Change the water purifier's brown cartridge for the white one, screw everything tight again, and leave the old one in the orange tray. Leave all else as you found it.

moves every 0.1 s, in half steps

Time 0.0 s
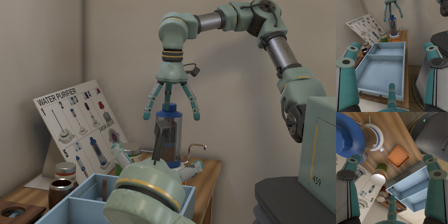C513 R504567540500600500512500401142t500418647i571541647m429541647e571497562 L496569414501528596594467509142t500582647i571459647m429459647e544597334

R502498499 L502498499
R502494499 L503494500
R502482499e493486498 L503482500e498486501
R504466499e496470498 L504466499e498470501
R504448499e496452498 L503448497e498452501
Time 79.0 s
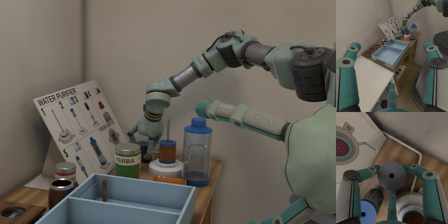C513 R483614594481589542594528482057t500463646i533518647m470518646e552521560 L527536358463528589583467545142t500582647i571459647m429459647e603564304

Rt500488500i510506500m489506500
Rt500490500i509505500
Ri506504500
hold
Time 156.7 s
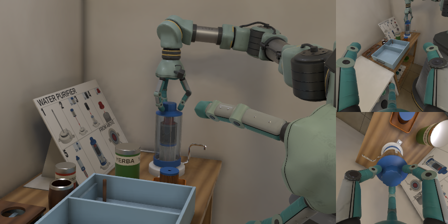C513 R504569572500600500400500508054t500465647i530517646m470518646e573515564 L527536358463528589583467545142t500582647i571459647m429459647e603564304

R502496499500360500500t500499500i501501500
R502496499500360500500
R504498499500358500500
R504498499500358500500e496478495
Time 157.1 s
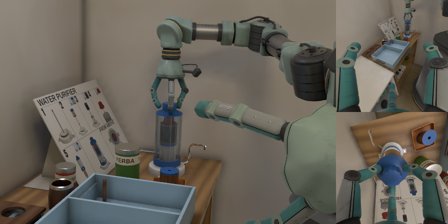C513 R503569572500600500424501435056t500464647i531518646m470518646e574511564 L527536358463528589583467545142t500582647i571459647m429459647e603564304

R504498499500358500500
R503496500500358500500
R503496500500358500500e496482495
R503496500500358500500
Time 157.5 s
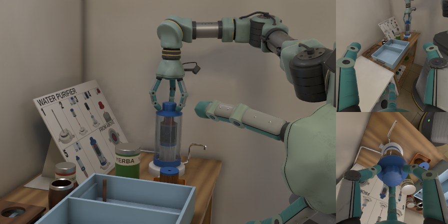C513 R503569572500600500493500400056t500464647i531518646m470518646e574507563 L527536358463528589583467545142t500582647i571459647m429459647e603564304

R503496500500358500500
R503496500500358500500e496484495
R503496500500358500500
R503498497500358500500
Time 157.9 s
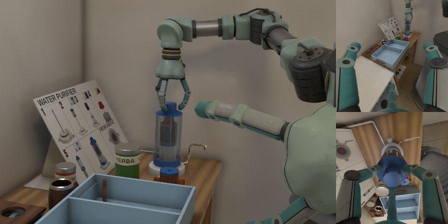C513 R503569572500600500566500425056t500464647i531518646m470518646e573504562 L527536358463528589583467545142t500582647i571459647m429459647e603564304

R503498497500358500500e497488497
R504496499500358500500
R503496500498358501500
R503496500500360500500
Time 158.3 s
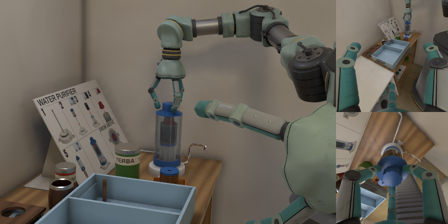C513 R503569572500600500600500495056t500464647i531518646m470518646e573502562 L527536358463528589583467545142t500582647i571459647m429459647e603564304

R503498500500360500500e495492497
R503496500500358500500
R503496500500358500500
R503496500500358500500
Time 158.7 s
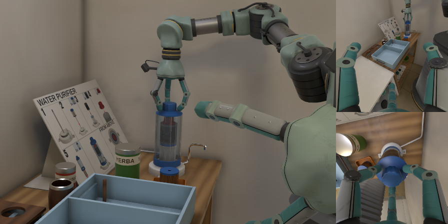C513 R503569572500600500574500568056t500464647i531518646m470518646e573500561 L527536358463528589583467545142t500582647i571459647m429459647e603564304

R503496500498358501500e496496498
R504498499498358501500
R503498500498358501500
R503498500500358500500
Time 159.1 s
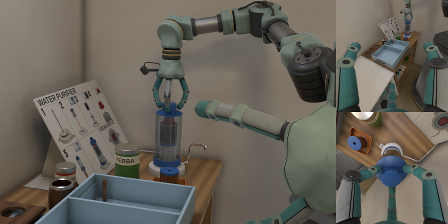C513 R503569572500600499503501600056t500464647i531518646m470518646e572499561 L527536358463528589583467545142t500582647i571459647m429459647e603564304

R503496500500358500500e492492496
R503496497500358500500
R504496499500382500500t500508500i493496500m507496500
R504498499500426500500t500512500i490494500m510494500
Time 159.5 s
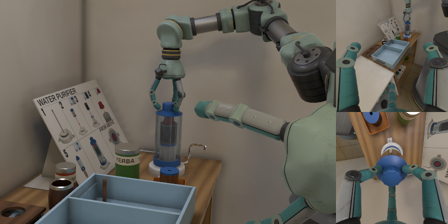C513 R503569572501600500435501576049t500468647i528516647m472516647e572497560 L527536358463528589583467545142t500582647i571459647m429459647e603564304

Rt500511500i490494500
Rt500504498i494497498m506496498
R501498502t500513493i484490491m517490491
Rt500522489i474484484m527484484
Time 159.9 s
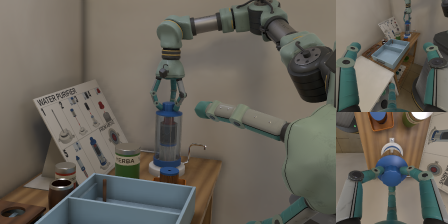C513 R503569572501600499429501570040t500471646i524514646m476513646e572497560 L527536358463528589583467545142t500582647i571459647m429459647e603564304

Rt500523489i474484484m527485483
Rt500524489m527485484
R503494500501508502500
R503494500501544502500i474484484m527485484
R503494500501586502500e500508503
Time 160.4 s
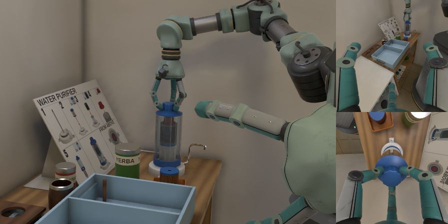C513 R503569572501600500433501574039t500471646i524513645m477514645e572497560 L527536358463528589583467545142t500582647i571459647m429459647e603564304

R503496500500620500500
R502496499500636500500
R502496499501642502500e501512504
R502496499501644502500
